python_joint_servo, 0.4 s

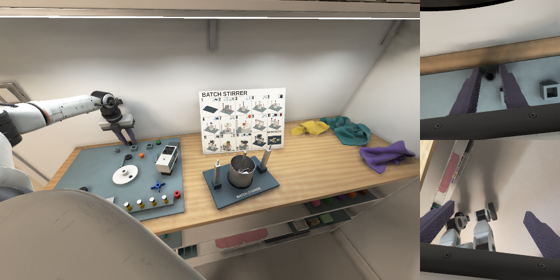R joints 116 62 -85 115 -66 110 -97, 360 -280 1129, 0 0 -100, -43 -90 0, 128. L joints 69 88 -82 67 -90 68 -155, 381 703 874, 13 12 -98, 70 -72 0, 34. Torso joints 379. Base. Head 33 40. Camera 141 46 1358, 64 42 -64, 54 -84 0
right.servo_j([2.029, 1.084, -1.478, 2.002, -1.149, 1.920, -1.697])
right.gripper.move(0.128)
left.servo_j([1.202, 1.529, -1.440, 1.178, -1.567, 1.185, -2.709])
left.gripper.move(0.034)
torso.move(0.379)
base.move(0.000, 0.000, 0.000)
head.move(0.575, 0.698)

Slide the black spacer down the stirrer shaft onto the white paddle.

left.servo_j([1.201, 1.529, -1.439, 1.178, -1.569, 1.186, -2.699])
left.gripper.move(0.000)
